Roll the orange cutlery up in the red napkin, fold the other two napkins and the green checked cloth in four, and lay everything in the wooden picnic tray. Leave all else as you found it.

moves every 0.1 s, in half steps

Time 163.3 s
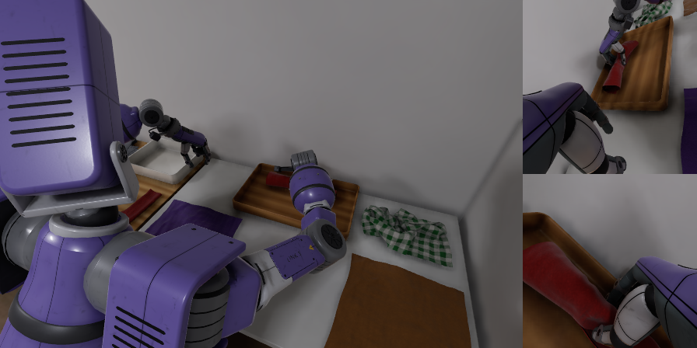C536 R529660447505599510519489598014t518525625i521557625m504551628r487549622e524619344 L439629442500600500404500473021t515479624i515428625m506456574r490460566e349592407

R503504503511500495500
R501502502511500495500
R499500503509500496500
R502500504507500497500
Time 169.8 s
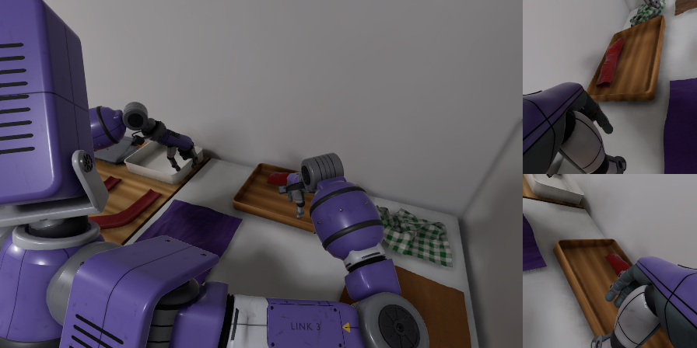C536 R514629385500600500482500598050t515515625i521579626m504579625r487580622e537603293 L427629436500600500404500473021t515479624i515428625m506456574r490460566e338592403

B462532501
B463531501
B466529501
B472524501
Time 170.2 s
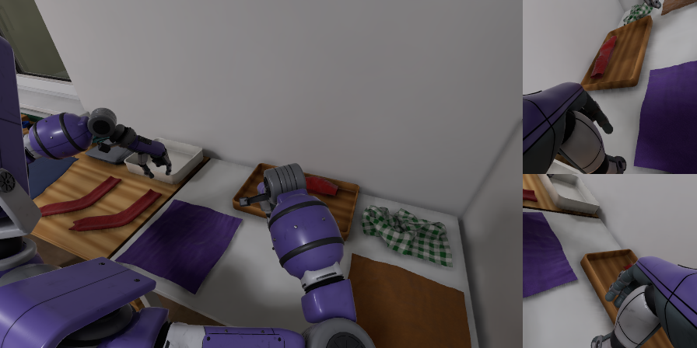C536 R495629377500600500482500598050t515515625i521579626m504579625r487580622e518603285 L407629427500600500404500473021t515479624i515428625m506456574r490460566e319592393

B479518501
B489510500
hold
hold
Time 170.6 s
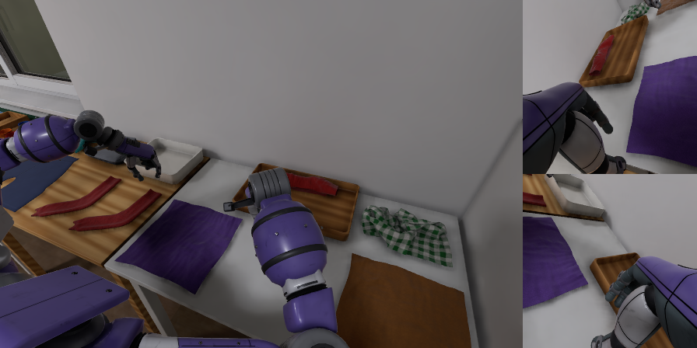C536 R490629375500600500482500598050t515515625i521579626m504579625r487580622e510603282 L402629425500600500404500473021t515479624i515428625m506456574r490460566e312592390

hold
hold
R497498499500498500500
hold
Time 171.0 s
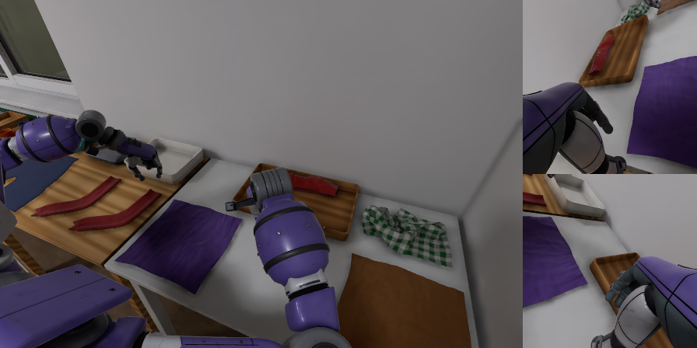C536 R490629375500600500481500598050t515515625i521579626m504579625r487580622e511603282 L403629425500600500404500473021t515479624i515428625m506456574r490460566e312592390

hold
hold
Rt500497500i500503500m500497499r500499500
Rt500490501i498511501m501481489r500488496
Rt500481500i496519500m502467470r501469481
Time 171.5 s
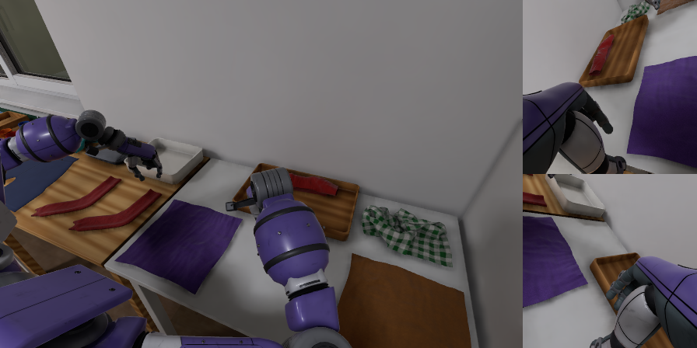C536 R490629375500600500481500598054t515508625i520587627m504565618r487572619e511603282 L403629425500600500404500473021t515479624i515428625m506456574r490460566e312592390

Rt500478499i495521498m502471461r502464461
Rt500483498i496514497m502485464r503475453
Rm501497480r502491466
Rm500500491
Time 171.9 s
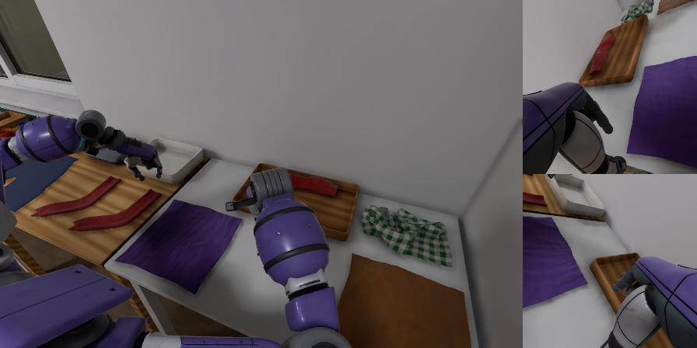C536 R490629375500600500481500598070t515488623i515603625m506544576r490540569e511603282 L403629425500600500404500473021t515479624i515428625m506456574r490460566e312592390

Rr500501495
hold
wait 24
R496502500500502500500t500509502i500497501 L501502497500498500500t500503500i500497500
R490506502500504500500t500515502i500491501 L501506493500494500500i500496500
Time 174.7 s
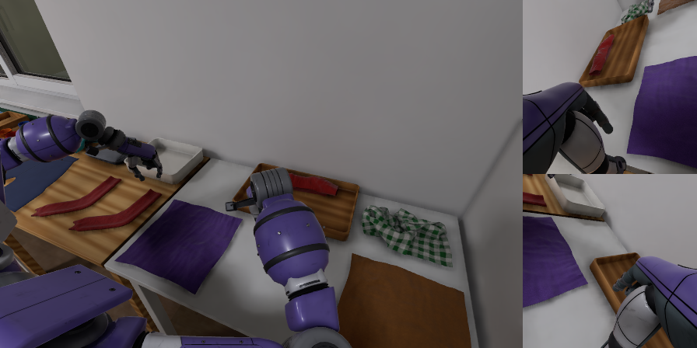C536 R490629375500600500482500598069t515490623i515603625m506544575r490540566e511604282 L403629425500600500404500472022t515479624i515428625m506456574r490460566e312592390

R482512503500510500500t500516501i500488501 L503512486500486500500
R471516503500514500500t500512500i500489500 L505516481500480500500
R461520505500518500500t500510500i500490500 L506520474500474500500
R455524506500522500500t500512500i500490500 L507524469500470500500
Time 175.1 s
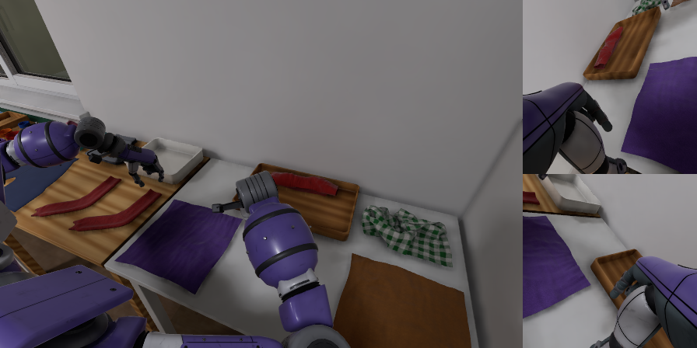C536 R484632376500600500491500600043t515508625i515588626m506544575r490540566e510606284 L404633421500600500409500459026t515481624i515425625m506456574r490460566e311593389

R451528507502524499500t500511500i500490500 L508528466502466499500
R451528507502524499500t500503500i500491500 L509528464502466499500
R448528506500526500500t500502500i500495500 L509528464499464498500
R448526506500526500500t500497500i500499500 L509528466499464498500
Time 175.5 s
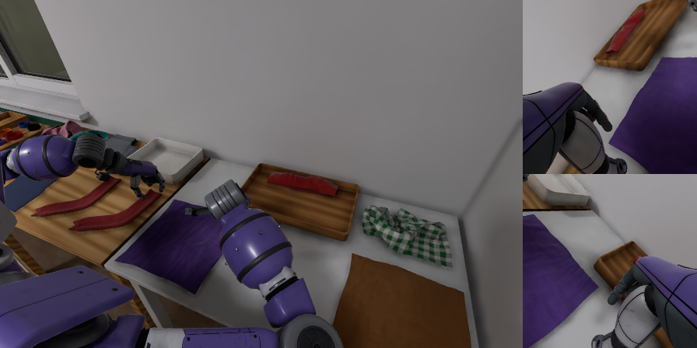C536 R473638377500600501510499599029t515516625i515576626m506544575r490540566e508612290 L405638413501600501422501437026t515481624i515424625m506456574r490460566e311596389

R448528506502524499500t500504499i500494499m500500499 L509528464500464500500
R449530508502524499500t500501500i500499500 L509528464500466500500e528514510
R449530508500526500500t500503500i500497500 L509528464500466500500
R453528507500524500500t500501500i500502500 L508526468502466499500
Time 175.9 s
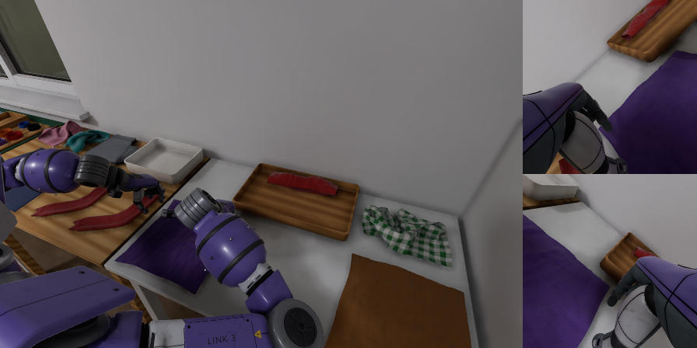C536 R464644379501600502526498596026t515518624i515574626m506544574r490540566e502620300 L407644406501600501439501421026t515481624i515424625m506456574r490460566e316600391

R458528504500520500500m500500501 L508528473502472499500
R467528503500516500500 L508528477500478500500
R477526503500510500500 L504526483500484500500
R486526502500506500500 L502528488500490500500
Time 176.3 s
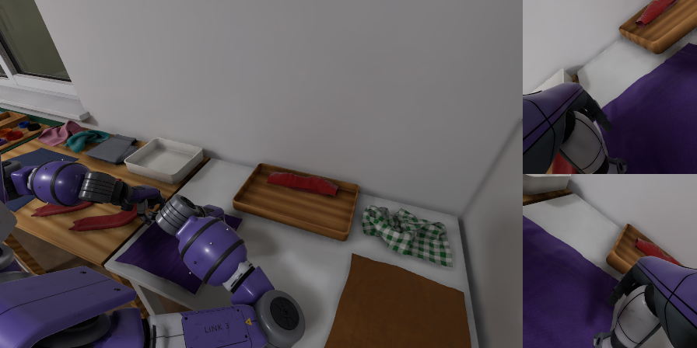C536 R455650380501600502540498592026t515519624i515575625m506544575r490540566e497626306 L408650401501600502456502410026t515481624i515424625m506456574r490460566e322605392

R492528501500504500500 L500528496500494500500
R498526501e500504494 L500526500
R500526500 L500526500
R502524499 L500524500
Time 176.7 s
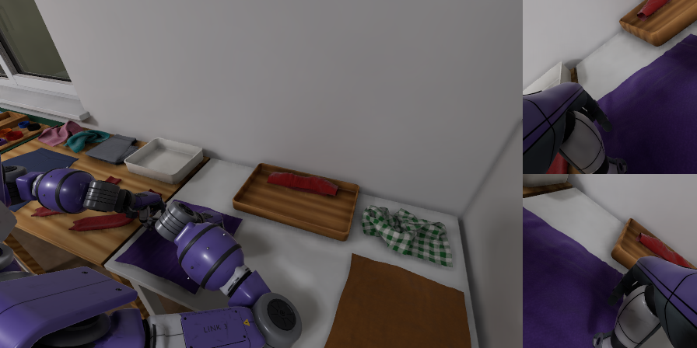C536 R454656380501600502542498591026t515519624i515576625m506544575r490540566e496628305 L409656400501600502459502409026t515481624i515424625m506456574r490460566e323609391

R500522500 L500520500
R500518500 L500516500
R500510500 L500512500
R500506500 L500508500
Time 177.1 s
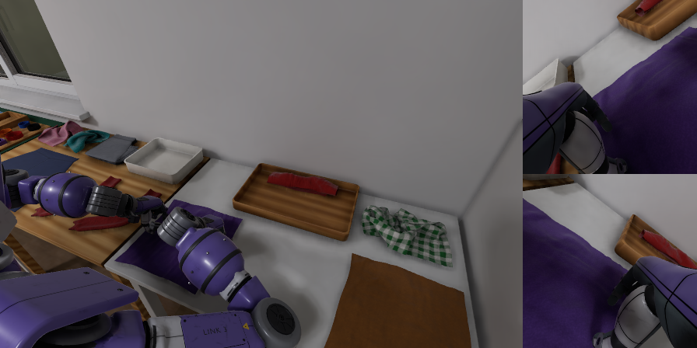C536 R454660380501600502542498591026t515519624i515575625m506544575r490540566e495629304 L409660400501600502459502409026t515481624i515424625m506456574r490460566e323610390

hold
R500502500
hold
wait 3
R501498502
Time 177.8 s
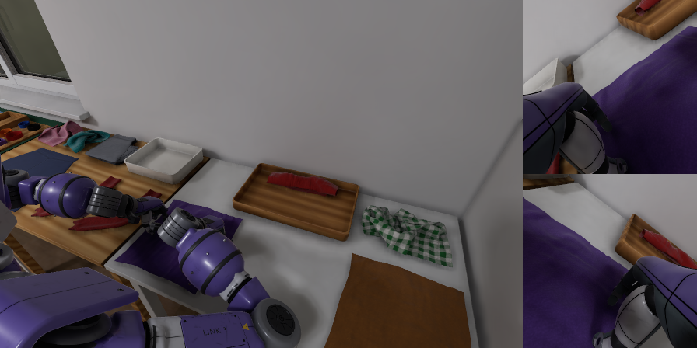C536 R454660380501600502542498591026t515519624i515575625m506544575r490540566e495629304 L409660400501600502459502409026t515481624i515424625m506456574r490460566e323611390

hold
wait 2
R500502500 L500502500
R500506500 L500506500
R500508500 L500508500
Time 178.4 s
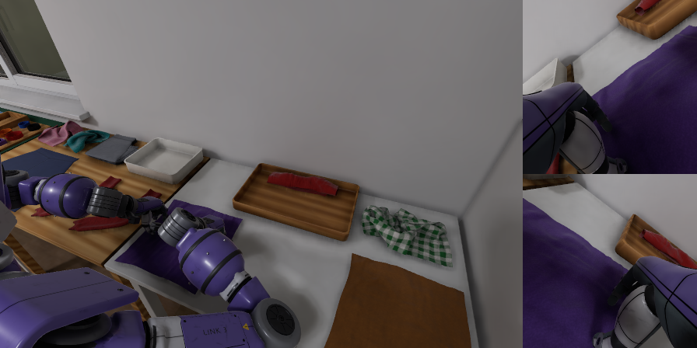C536 R454661380501600502542498591026t515519624i515576625m506544575r490540566e495629304 L409661400501600502459502409026t515481624i515424625m506456574r490460566e323611390

R500510500 L500510500
R500510500 L500510500e501498502
R500510500 L500510500
R500508500 L500508500
